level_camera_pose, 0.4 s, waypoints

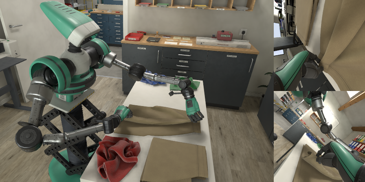R -54 674 952, 33 76 56, 18 -64 75, 0, tips 15 48 124, 22 62 127, 3 45 124, -12 47 122, -28 49 109. L 366 685 958, 61 78 14, 23 -34 91, 0, tips 20 -46 123, 21 -62 125, 4 -46 124, -13 -51 121, -28 -52 109. Base. Camera 1520, 1 47 88, 100 -2 0
R487669488533576556518436575000t500500500i500500500m500500500r500500500l500500500 L591671490561578514523466591000t500500500i500500500m500500500r500500500l500500500 B500500500

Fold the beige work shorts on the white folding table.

R486675485533574559518434573000t501515494i499486495m501497498r500501500 L591674488562577515523463590000t500474485i499515495m502507496
